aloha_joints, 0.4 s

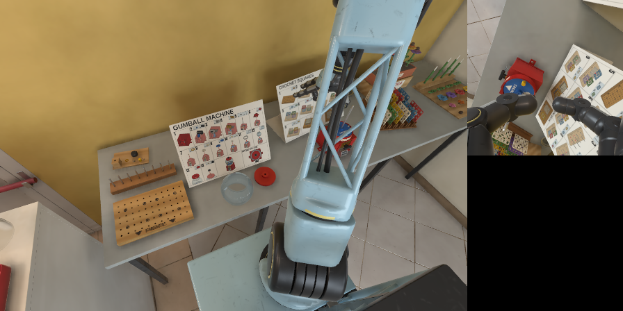R joints 31 26 -14 107 6 41 -75, 541 -449 302, 7 -12 -99, 89 45 1, 19, tips 0 -22 157, 30 122 159, 0 20 160, -30 125 157. Torso joints 627. Base. Camera 9 174 920, 56 -23 -80, -38 -93 0
[0.535, 0.447, -0.251, 1.864, 0.107, 0.716, -1.303, 0.12, 0.000, -0.022, 0.157, 0.030, 0.122, 0.159, 0.000, 0.020, 0.160, -0.030, 0.125, 0.157, 0.627, 0.000, 0.000, 0.000]

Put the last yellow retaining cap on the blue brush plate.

[0.295, 0.382, -0.286, 1.977, 0.057, 0.700, -0.938, 0.12, 0.000, -0.023, 0.157, 0.030, 0.125, 0.157, 0.000, 0.020, 0.160, -0.030, 0.124, 0.157, 0.627, 0.000, 0.000, 0.000]
